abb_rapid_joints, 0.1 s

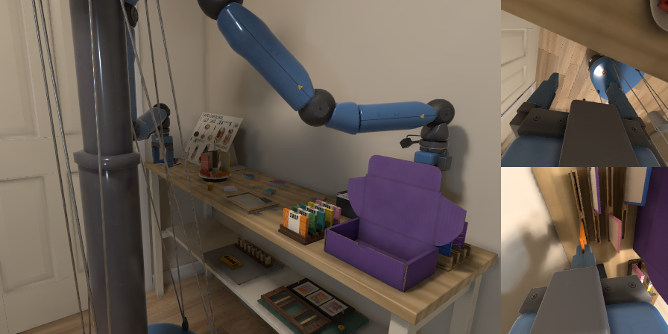R joints 53 38 57 0 -95 55, 424 -674 974, 0 0 -100, -95 31 -1, 3. L joints 29 -9 112 0 -104 -35, 343 359 922, 0 0 -100, -10 -99 0, 94. Torso joints 806. Base. Camera -573 -799 1253, 78 58 -23, 60 -80 2
T_ROB_R: MoveAbsJ [53.1,37.8,57.4,0.0,-94.8,55.0], vmax, fine, tool0;
T_ROB_R: g_MoveTo 2.7;
T_ROB_L: MoveAbsJ [28.8,-8.7,112.4,0.0,-103.5,-34.5], vmax, fine, tool0;
T_ROB_L: g_MoveTo 94.0;
Set_torso [806.2];
Set_base [0.0,0.0,0.0];

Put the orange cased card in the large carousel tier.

T_ROB_R: MoveAbsJ [50.5,33.5,69.1,0.7,-101.2,53.3], vmax, fine, tool0;
T_ROB_R: g_MoveTo 0.4;
T_ROB_L: MoveAbsJ [28.9,-8.7,112.3,0.0,-103.5,-34.6], vmax, fine, tool0;
Set_base [0.0,-0.1,0.0];
